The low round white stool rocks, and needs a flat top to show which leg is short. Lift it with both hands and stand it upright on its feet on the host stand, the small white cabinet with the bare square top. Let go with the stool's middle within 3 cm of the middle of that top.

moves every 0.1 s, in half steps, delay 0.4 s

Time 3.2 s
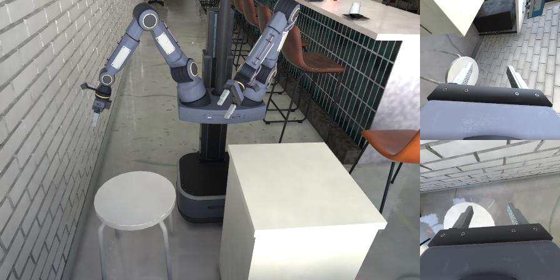C532 R372689581468594490488507599078e436569600 L519652550455548424457414471078e585558618

R498536526498466517500 L476528494480518474500
R502530523495468518500 L475526496480518474500
R508526520493470519500 L475526496480518474500
R510518516489472521500 L474524498480520474500
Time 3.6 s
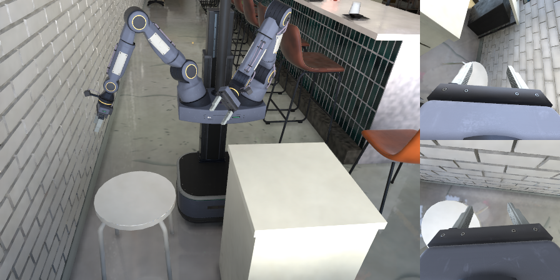C532 R369699587460590485465500594078e424574606 L514658549455546423438422490078e575561608

R513510514485474524500 L474524498480520474500
R514500512482478522500 L476522499479520476500
R517490511481480524500e474530559 L476522499479520476500
R516482508480484526500e478528552 L475522501479522476500
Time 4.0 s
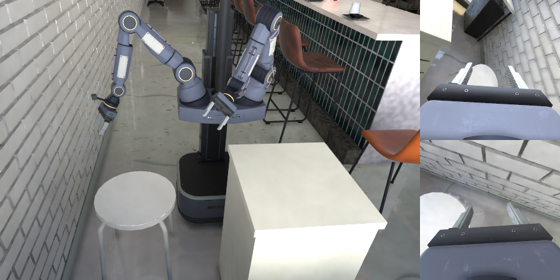C532 R370705591453584472445497583078e413580621 L508664548453543423424435510078e564565602

R514474507477486527500 L475520501479522476500
R512466506476490528500 L476520499479522476500
R510458507476494528500 L477516502478522477500
R510454507476496528500 L477516502478522477500
